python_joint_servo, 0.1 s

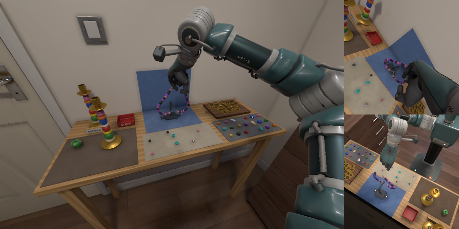R joints 123 50 -91 97 -93 88 -152, 555 -196 206, -1 -22 -98, 97 25 -6, 10, tips 17 29 106, 17 65 108, 7 44 74, -10 40 66, -21 39 59. Torso joints 443. Base. Head -18 33. Camera 137 -31 401, 79 -25 -55, -30 -95 0
arm.servo_j([2.142, 0.865, -1.590, 1.690, -1.627, 1.542, -2.650])
arm.gripper.move(0.010)
arm.move_thumb(0.017, 0.029, 0.106)
arm.move_index(0.017, 0.065, 0.108)
arm.move_middle(0.007, 0.044, 0.074)
arm.move_ring(-0.010, 0.040, 0.066)
arm.move_little(-0.021, 0.039, 0.059)
torso.move(0.443)
base.move(0.000, 0.000, 0.000)
head.move(-0.308, 0.583)

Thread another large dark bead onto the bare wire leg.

arm.servo_j([2.083, 0.864, -1.591, 1.799, -1.651, 1.483, -2.510])
arm.gripper.move(0.011)
arm.move_index(0.017, 0.065, 0.107)
arm.move_middle(0.007, 0.044, 0.073)
arm.move_ring(-0.010, 0.041, 0.066)
